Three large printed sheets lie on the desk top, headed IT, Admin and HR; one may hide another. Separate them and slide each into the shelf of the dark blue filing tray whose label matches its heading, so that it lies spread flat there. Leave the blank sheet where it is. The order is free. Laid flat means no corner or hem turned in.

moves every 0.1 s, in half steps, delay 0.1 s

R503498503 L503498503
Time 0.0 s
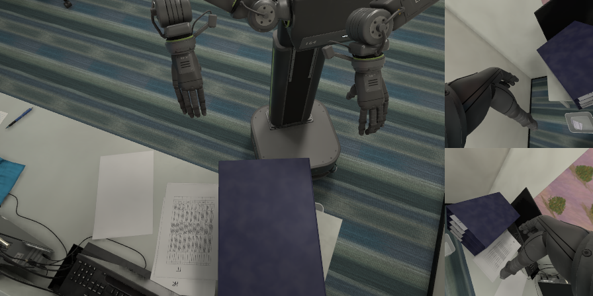C563 R470668372500600500517500401081t513490603i518589604m503590605r489590602l476588586e448645464 L562680361500600500483500599081t513510603i518411604m503410605r489410602l476412586e623625425

R496504501t500506501i500494501m500494500r500494500l500496502
R487516498500504500500t500511501i500489501m500488500r500488500l500491504
R469538488500508500500t500512501i500487501m500488500r500488500
R448564480500512500500t500512500i500489500m500488500r500489500l500495503 L501500502
R429586471500516500500t500512500i500489500m500488500r500488500l501493502
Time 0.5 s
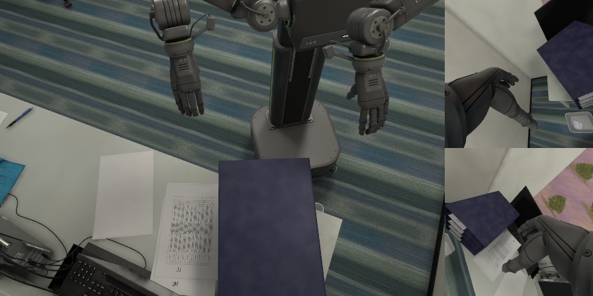C563 R467671371500600500514500401063t513501605i518576606m503578605r490578602l476580590e446647463 L562680361500600500483500599081t513510603i518411604m503410605r489410602l476412586e623625425

R417600468501518502500t500512500i500490500m500488500r500488500l501488502e484528490
R416608465499518502500t500512500i500489500m500488500r500488500l500485501e485526484
R418610462499518502500t500510500i500488500m500488500r500488500l500487500e485526477
R426610455499518502500t500509500i500494500m500495500r500495500l500490500e483528463
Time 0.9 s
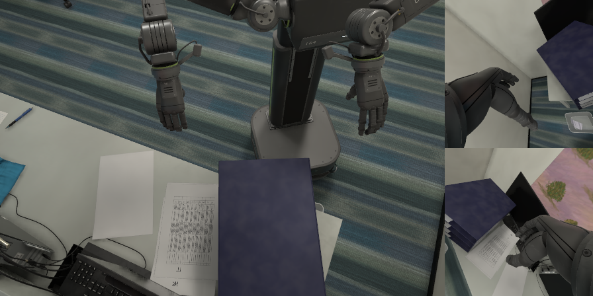C563 R455687365501600501505501400035t513516605i518563606m503562605r490563602l477565592e444652461 L562680360500600500483500599081t513510603i518411604m503410605r489410602l476412586e623626425

R434610449501516502500t500503500i500495500m500495500r500495500l500495500e483534449
R448608438501512502500t500501500m500499500r500498500
R462608428499510502500t501508498i500493498m500496499
R477606417t500502500i500499500m500499500
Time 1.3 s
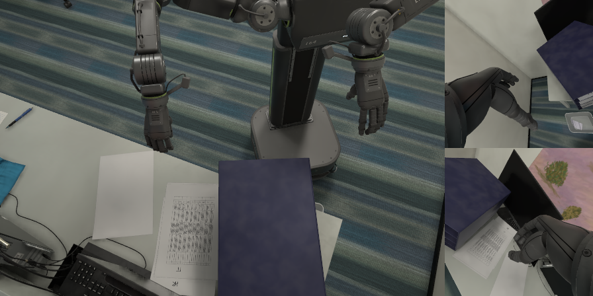C563 R445704356500600501497501400023t513521605i518556606m503557605r490556602l477558592e441658452 L562680361500600500483500599081t513510603i518411604m503410605r489410602l476412586e623626425

R493606406i500501500
R504604401
R503606399e502724395
R502608401498504501500
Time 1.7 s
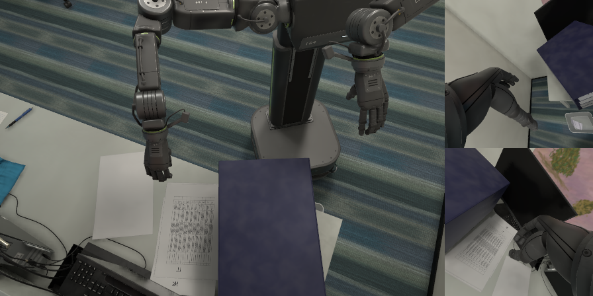C563 R443718343500600501496501400020t513523605i518555605m503556605r490556602l477558592e438670441 L562680360500600500483500599081t513510603i518411604m503410605r489410602l476412586e623626425

R505610398 L501498504
R513608398500502500500
R520606400
R518602413
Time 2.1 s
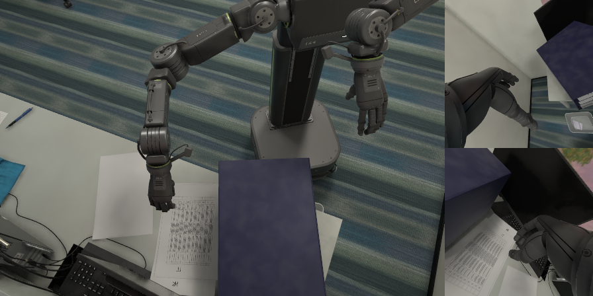C563 R442736327501600500494500400020t513523605i518555605m503556605r490556602l477558592e444703425 L562680360500600500483500599081t513510603i518411604m503410605r489410602l476412586e623625425

R513600433
R508586456
R503566474
R500542487
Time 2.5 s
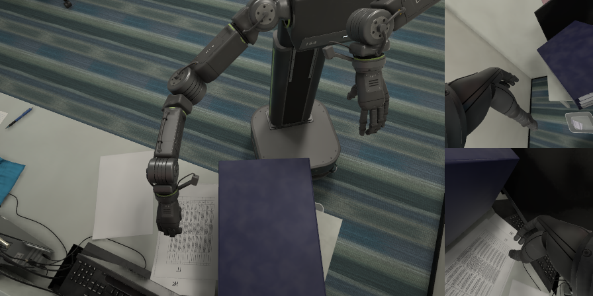C563 R445751315501600501495501400020t513523605i518555605m503556605r490556602l477558592e455713412 L562680360500600500483500599081t513510603i518411604m503410605r489410602l476412586e623625425

hold
hold
hold
hold
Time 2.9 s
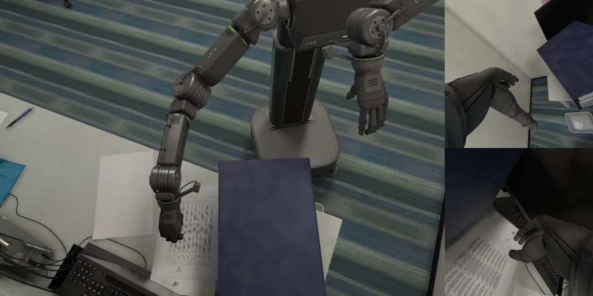C563 R444757313500600501495501400020t513523605i518555605m503556605r490556602l477558592e457715410 L562680361500600500483500599081t513510603i518411604m503410605r489410602l476412586e623625425

hold
hold
hold
R504494505
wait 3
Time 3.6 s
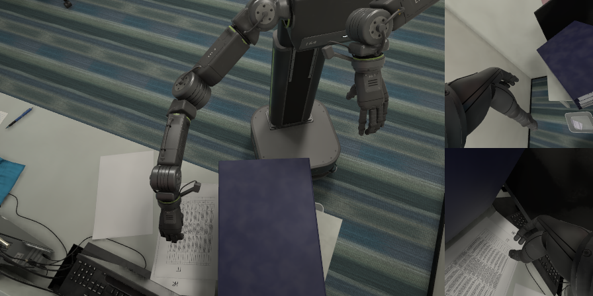C563 R445757313500600500495500400020t513523605i518555605m503556605r490556602l477558592e457715410 L562680361500600500483500599081t513510603i518411604m503410605r489410602l476412586e623625425

hold
R503500503 L503502503
R503510503e503512497 L503512503e498514499
R503524503e503526497 L503526503e498530499
R501542504e503544495 L501542504e497546497
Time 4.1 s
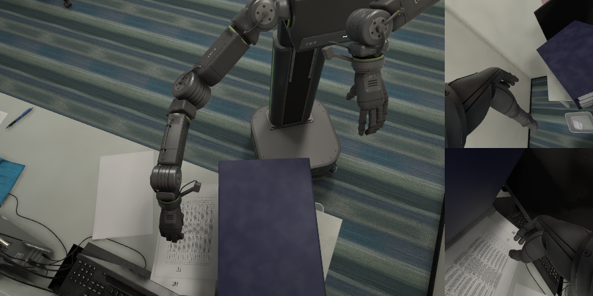C563 R445758314500600500495500400020t513523605i518555605m503556605r490556602l477558592e457715410 L562681361500600500483500599081t513510603i518411604m503410605r489410602l476412586e623625425

R501556502e503554497 L501556502e496556495
R501564502e505560496 L501564502e498560494
R502562501e505560496 L502564501e499560496
R503560503e505560496 L503562503e499560496
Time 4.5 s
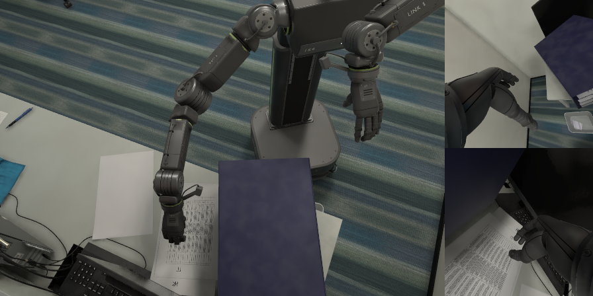C563 R445767314500600501495501400020t513523605i518555605m503556605r490556602l477558592e457722410 L562689360500600500483500599081t513510603i518411604m503410605r489410602l476412586e623633425

R503554503e503556497 L503556503e499558498
R501552504e503556497 L503554503e499558496
R501552502e503554495 L501554504e497558497
R501552502e503556495 L501554504e498558499
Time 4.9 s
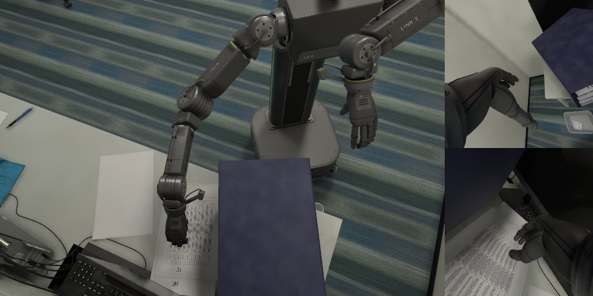C563 R445777314500600500495500400020t513523605i518555605m503556605r490556602l477558592e457734410 L562700361500600500483500599081t513510603i518411604m503410605r489410602l476412586e623644424

R502554501e503558497 L501556504e498560499
R503556503e503560497 L503558503e498560499
R501556504e501558498 L503556503e499560496
R501552504e501556498 L502554501e499558496
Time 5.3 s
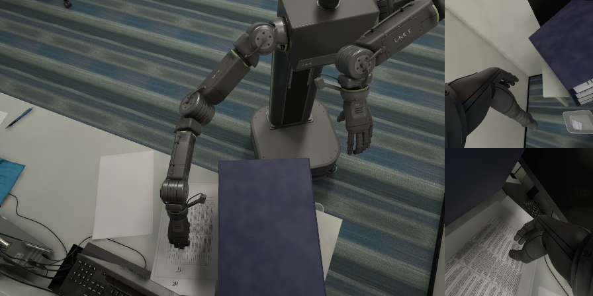C563 R445786314500600500495500400020t513523605i518555605m503556605r490556602l477558592e457743410 L562709361500600500483500599081t513510603i518411604m503410605r489410602l476412586e623653425

R501546502e501552498 L501546502e498556499
R502534501e499546496 L501536502e496550501
Re501532496 Le498534501
hold
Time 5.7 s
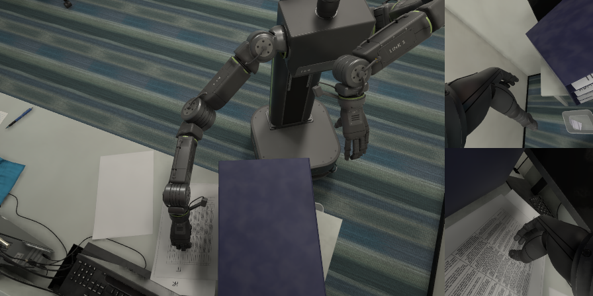C563 R445793313500600500495500400020t513523605i518555605m503556605r490556602l477558592e457750410 L562715360500600500483500599081t513510603i518411604m503410605r489410602l476412586e622661425

R501500504 L503502503
hold
hold
hold
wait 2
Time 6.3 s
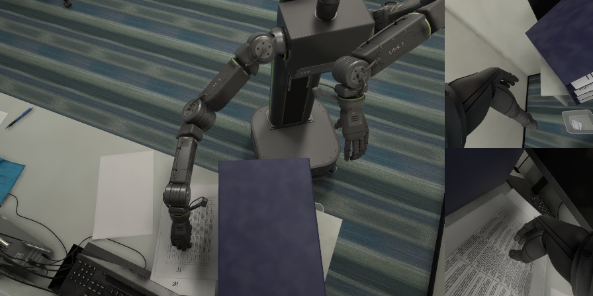C563 R445793314500600500495500400020t513523605i518555605m503556605r490556602l477558592e457751410 L562716361500600500483500599081t513510603i518411604m503410605r489410602l476412586e623662425

R501502502
R501506502
R501510502
R502512501
R502512501
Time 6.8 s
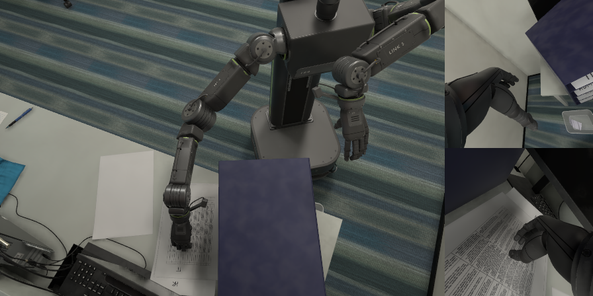C563 R444794313500600501495501400020t513523605i518555605m503556605r490556602l477558592e457751410 L562716361500600500483500599081t513510603i518411604m503410605r489410602l476412586e623662425

R502512501
R501512502
R501498504
hold
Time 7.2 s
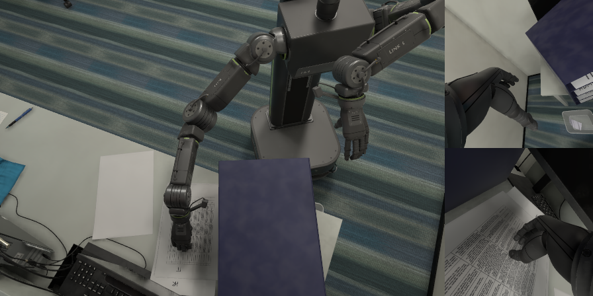C563 R445795313500600500495500400020t513523605i518555605m503556605r490556602l477558592e458752410 L562716361500600500483500599081t513510603i518411604m503410605r489410602l476412586e623662425

hold
hold
hold
R502498501
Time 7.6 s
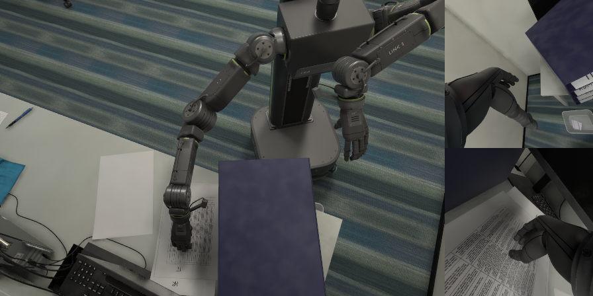C563 R444795313500600500495500400020t513523605i518555605m503556605r490556602l477558592e457752410 L562716361500600500483500599081t513510603i518411604m503410605r489410602l476412586e623662425

R503498503
R503502510
R502504520
R503504537t500500499
R503504551
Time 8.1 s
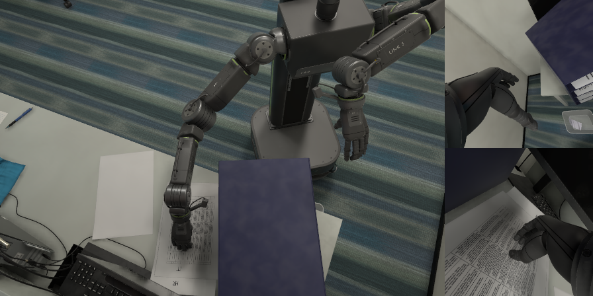C563 R445795314500600500495500400020t513523605i518556605m503556605r490556602l477558592e457752411 L562716361500600500483500599081t513510603i518411604m503410605r489410602l476412586e623662425

R502504562
R503504566
R504504568t500500501
R504504568t500503500i500498500m500499500r500495500l500495500
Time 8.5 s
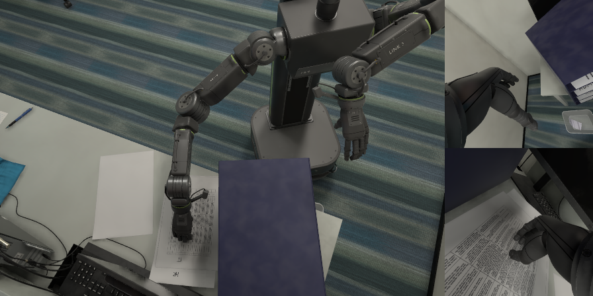C563 R445795322500600500495500400021t513523604i518556605m503556605r490556602l477558592e450751420 L562716361500600500483500599081t513510603i518411604m503410605r489410602l476412586e623662425

R504504568t501509498i500494499m500497499r500494500l500494500
R504504568t501513496i500492498m500495498r500494500l500494500
R504504568502500499500t501508498i500494499m500496499
R505498565t500500501i500499500m500499500r500498500l500498500
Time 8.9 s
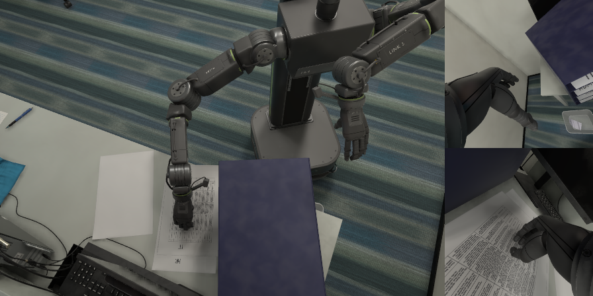C563 R445795332500600500495500400009t513531602i518551604m503553604r490551602l477552592e444746430 L562716361500600500483500599081t513510603i518411604m503410605r489410602l476412586e623662425

R505484551t499489503i500508502m500504502r500506500l500506500e471406530
R505468530i500509502e482418510
R504458499i500507501e498486494
R502460470i500501500m500501500e515550481
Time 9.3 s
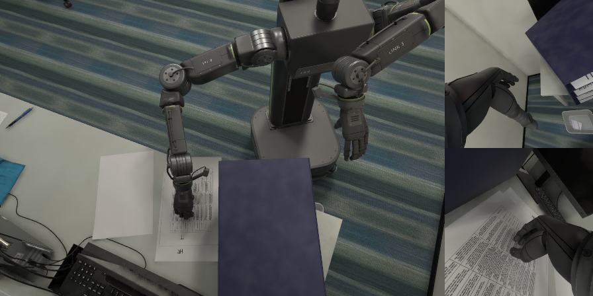C563 R445793340500600500494500400019t513525604i518556606m503555606r489555602l477556592e438731436 L562716361500600500483500599081t513510603i518411604m503410605r489410602l476412586e623662425

R497474436
R497488407i500498500
R501496385
R504500375
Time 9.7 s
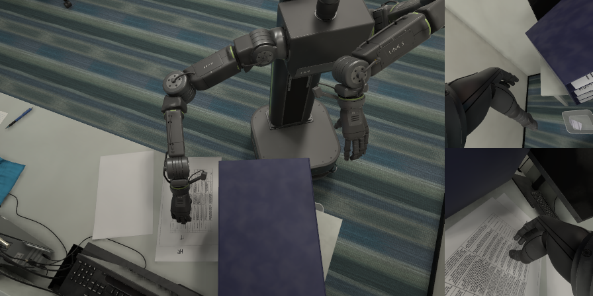C563 R444790331500600500494501400021t513523604i518556606m503555605r489556602l477557592e446747426 L562716361500600500483500599081t513510603i518411604m503410605r489410602l476412586e623662425

R503500372
R502498382
R504498417
hold
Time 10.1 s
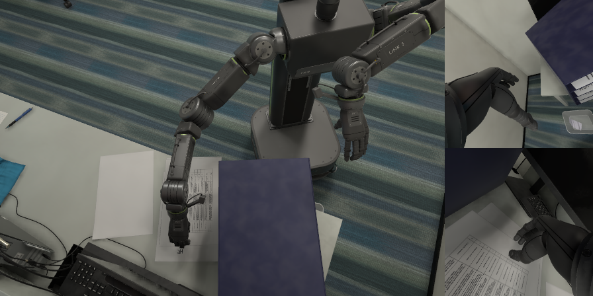C563 R444790313501600501495501400021t513523604i518555606m503555605r489556602l477557592e457750409 L562716360500600500483500599081t513510603i518411604m503410605r489410602l476412586e623661425

R502498485
hold
hold
hold
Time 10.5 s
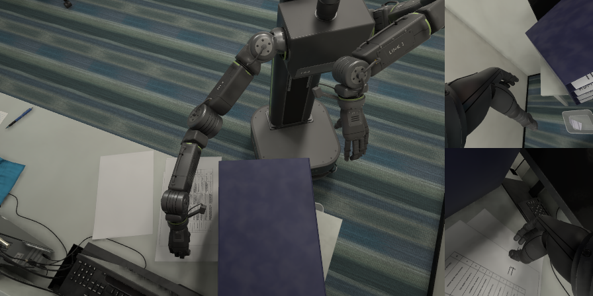C563 R444790307500600501495501400021t513523604i518555606m503555605r489556602l477557592e463748402 L562716361500600500483500599081t513510603i518411604m503410605r489410602l476412586e623661425

R505508509502494501500
R505518515502490501500
R505524515504490501500
R502522512
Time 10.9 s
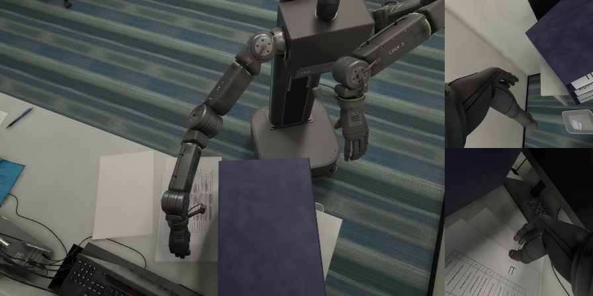C563 R444792308500600502498502400021t513523604i518555606m503555605r489556602l477557592e463749403 L562716361500600500483500599081t513510603i518411604m503410605r489410602l476412586e623661425

R502520506
R503518503500498500500
R503512503
hold
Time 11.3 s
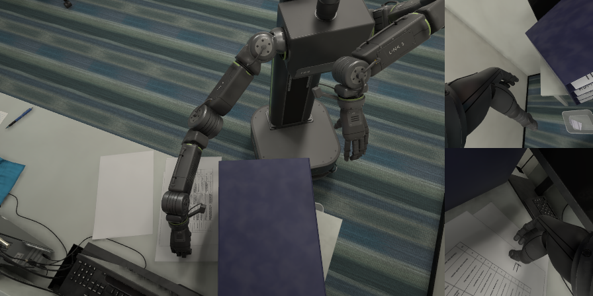C563 R444795309500600503500503400020t513523604i518555605m503555605r489556602l477557592e463749402 L562716361500600500483500599081t513510603i518411604m503410605r489410602l476412586e623661425

hold
hold
R502504506t500498500i500503500m500503500r500503500l500503500
R502504508500500500500t500492500i500510500m500509500r500508500l500508500
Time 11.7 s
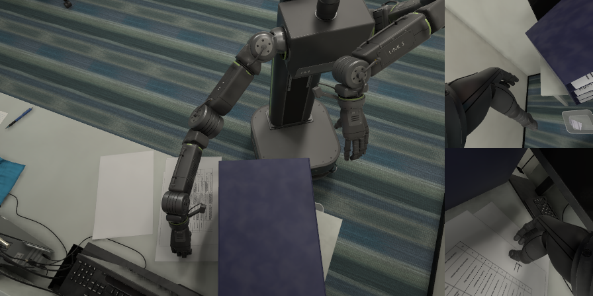C563 R444795309500600502500502400021t513523604i518556605m503556605r489556602l477558592e463750402 L562716361500600500483500599081t513510603i518411604m503410605r489410602l476412586e623662425

R501504510i500511500m500510500
R502502512i500511500m500510500
R502502512i500508500
R502502512500500500500m500504500
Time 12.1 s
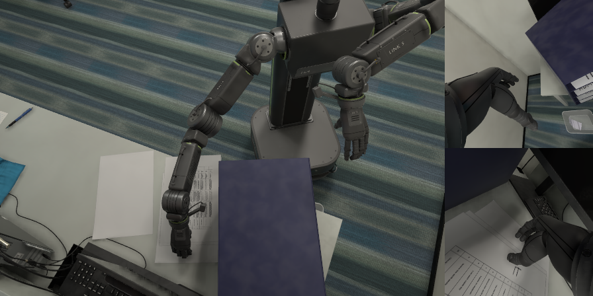C563 R444795310500600502500502400038t513516604i517565605m503566605r489564603l476565592e462750404 L562716361500600500483500599081t513510603i518411604m503410605r489410602l476412586e623662425

hold
hold
Ri500501500m500499500
Ri501500500m500498500
Ri500499501m500497501
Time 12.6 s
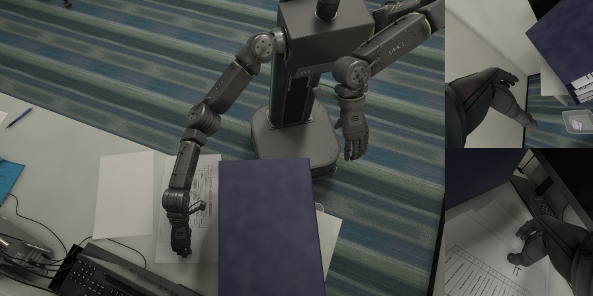C563 R444795311500600501500501400040t513516604i518567605m503568605r489564603l476565592e461751405 L562716361500600500483500599081t513510603i518411604m503410605r489410602l476412586e623662425

Rt500498501i500498501m500496501
Rt500493500i500503500m500501500r500505500l501505500
R502504506t500490500i501510499m500507500r500510500l501509500
R502504508i501511499m500509500
R501502510500500500500t500493500i500511500m500508501
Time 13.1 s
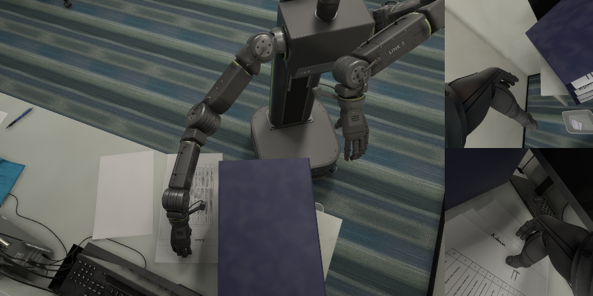C563 R444795311500600501500501400053t513507605i518574605m503571605r489572603l477574592e461751406 L562716361500600500483500599081t513510603i518411604m503410605r489410602l476412586e623662425

R501502510i500503500m500507501
R502502512i499498501m500506501l500501500
R502502512500500500500t500501500i500496501m500505501
Ri500497500l500501500
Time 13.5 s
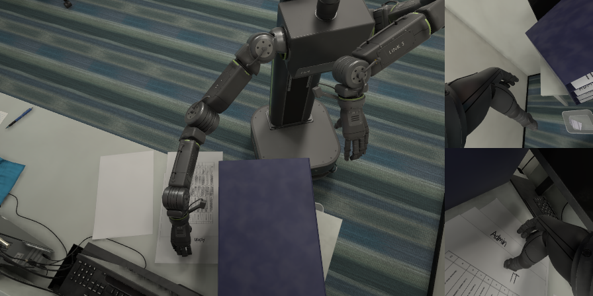C563 R444795312500600500500500400060t512504605i518576606m503576605r489573603l477575592e459752408 L562716361500600500483500599081t513510603i518411604m503410605r489410602l476412586e623662425

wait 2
Rm500500501
hold
Rm500499500
Rt500496500i500504500m500503500r500505500l500504499
R502502506500500500500
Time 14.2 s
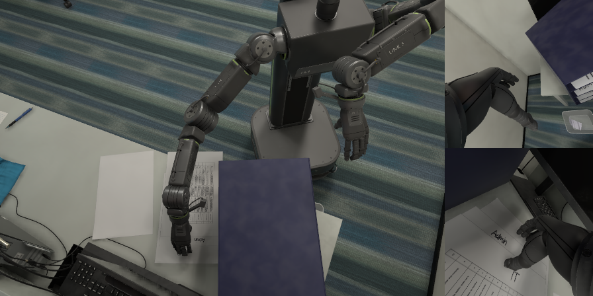C563 R444795313500600500500500400059t513504605i518575605m504577605r489575603l477576591e459752409 L562716361500600500483500599081t513510603i518411604m503410605r489410602l476412586e623662425

R503502510t500495500m499504500
hold
hold
Rt500497499
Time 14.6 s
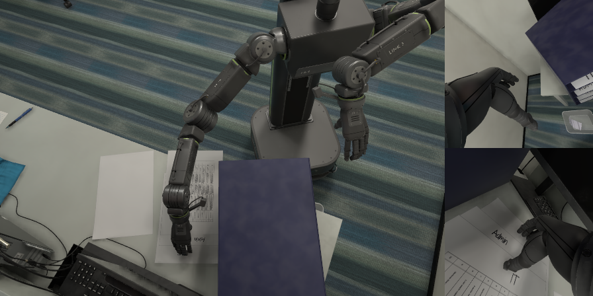C563 R444795314500600500500500400065t512501605i518578605m503579605r489578603l477578591e458752410 L562716361500600500483500599081t513510603i518411604m503410605r489410602l476412586e623662425

hold
Rt501498500m501501501
Rm501500501
Rt500501500
R501498504 L502494501
R501490504m501499500e501488498 L502486501e498490499
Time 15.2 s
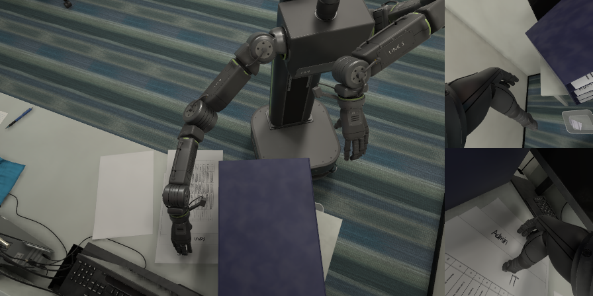C563 R444795314500600500500500400068t513499604i518578605m503580605r489578603l477578591e458752410 L562716361500600500483500599081t513510603i518411604m503410605r489410602l476412586e623662425

R501478504e501476498 L501476502e498478499
R501464502e501462498 L501464504e497466497
R501452504m500499500e503454497 L501454504e497456497
R501442504m499499500e501446498 L503444503e499450496
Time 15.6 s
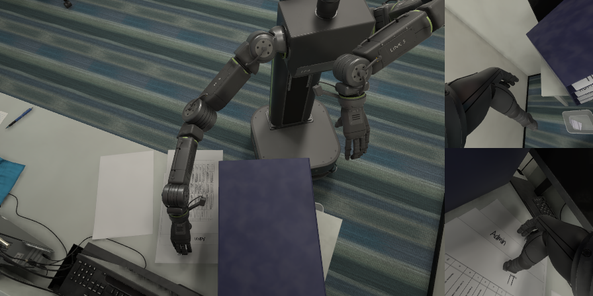C563 R444792314500600500500500400066t512500604i518578605m504579605r489578603l477578591e458748410 L562712360500600500483500599081t513510603i518411604m503410605r489410602l476412586e623657425

R501432504e501442498 L503434503e498444499
R501430502e501440498 L503432503e498444499
R502432501e501442498 L501434504e498444499
R502438501e503442497 L501440504e497446497
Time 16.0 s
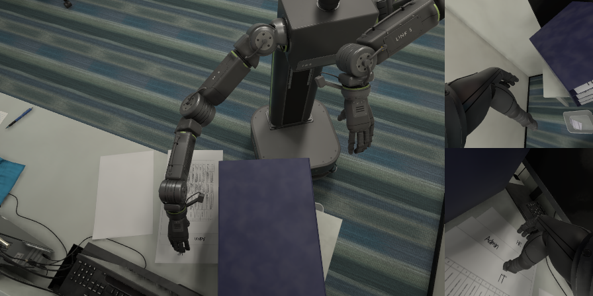C563 R444782314500600500500500400066t512500604i518578605m503578605r489578603l477578591e457738410 L562702361500600500483500599081t513510603i518411604m503410605r489410602l476412586e623648425

R502440501e503444497 L501442502e497446497
R502444501e503444497 L502444501e497446497
R503442503e503444497 L502444501e497446497
R501444504e503444497 L503444503e499446496
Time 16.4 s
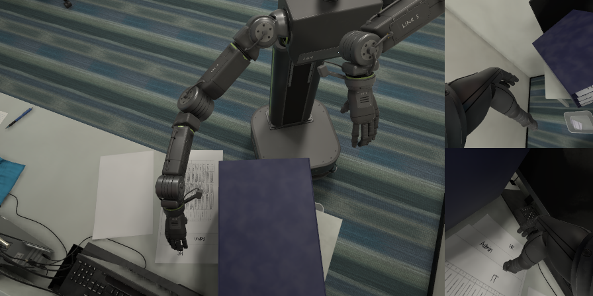C563 R444773314500600500500500400066t512500604i518578605m503578605r489578603l477578591e457730410 L562693360500600500483500599081t513510603i518411604m503410605r489410602l476412586e623639425

R501440504e501444498 L503442503e499444496
R501440504e503444497 L501442504e497446497
R503442503e503444497 L501444504e497446497
R503440503e503444497 L501442504e497446497
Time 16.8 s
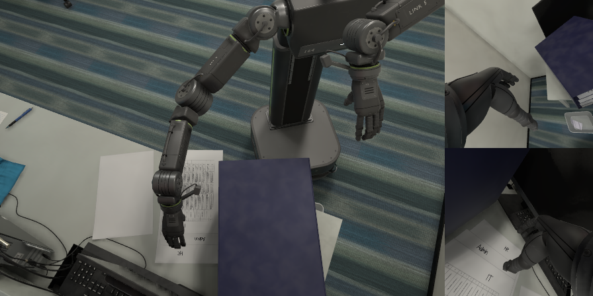C563 R444765314500600500500500400066t512500604i518578605m503578605r489578603l477578591e457723410 L562685361500600500483500599081t513510603i518411604m503410605r489410602l476412586e623633425

R502442501e503444497 L503442503e497446497
R501442502e503444497 L503444503e497446497
R501444502e503444497 L503444503e497446497
R501440504e503444497 L502444501e497446497
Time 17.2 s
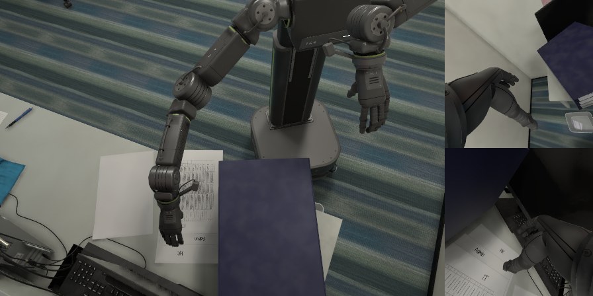C563 R444756314500600500500500400066t512500604i518578605m503578605r489578603l477578591e457712410 L562676361500600500483500599081t513510603i518411604m503410605r489410602l476412586e623622425

R503438503e503444497 L501440502e497446497
R503440503e503444497 L501442504e497446497
R503442503e503444497 L501442504e497446497
R501442504e503444497 L503444503e497446497
